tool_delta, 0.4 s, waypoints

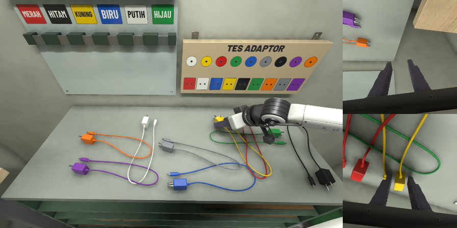R 222 476 449, -26 78 57, -91 0 -41, 39. L -470 285 213, -22 71 67, -95 0 -31, 40. Base. Head -16 43. Camera 500, 0 68 73, 100 0 0

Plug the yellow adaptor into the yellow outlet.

R500500500500500500461 B500500500 E501500
